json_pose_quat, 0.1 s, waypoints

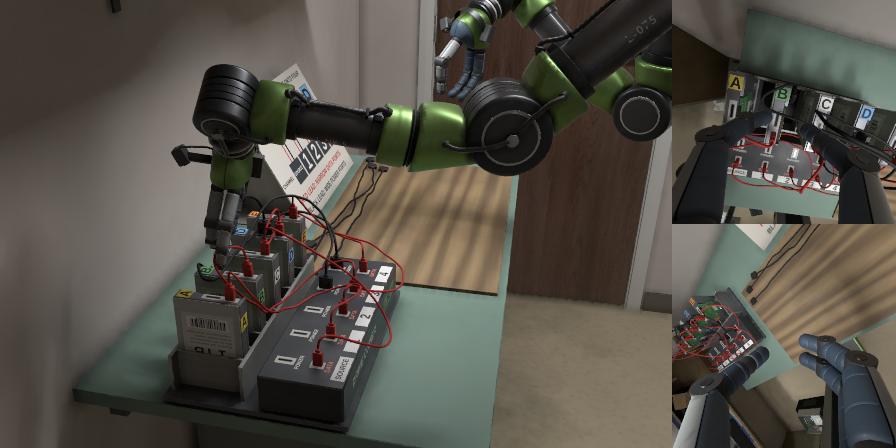R 471 -221 322, 27 27 -92, -52 -77 -38, 32, tips 0 -25 145, 12 24 146, -12 24 147. L 731 277 221, 18 0 -98, 14 -99 3, 54, tips 0 27 146, 12 -21 147, -12 -68 148. Base. Camera 315 1166 690, 24 -87 -43, -96 -26 -2
{"right": {"position": [0.471, -0.221, 0.322], "rotation": [0.173, -0.936, 0.295, -0.089], "gripper": 0.032, "thumb": [0.000, -0.025, 0.145], "index": [0.012, 0.024, 0.146], "middle": [-0.012, 0.024, 0.147]}, "left": {"position": [0.731, 0.277, 0.221], "rotation": [0.007, 0.994, 0.070, 0.089], "gripper": 0.054, "thumb": [0.000, 0.027, 0.146], "index": [0.012, -0.021, 0.147], "middle": [-0.012, -0.068, 0.148]}, "base": [0.000, 0.000, 0.000]}

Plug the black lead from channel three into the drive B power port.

{"right": {"rotation": [0.171, -0.936, 0.295, -0.088], "middle": [-0.012, 0.024, 0.146]}, "left": {"gripper": 0.057, "middle": [-0.012, -0.074, 0.147]}}
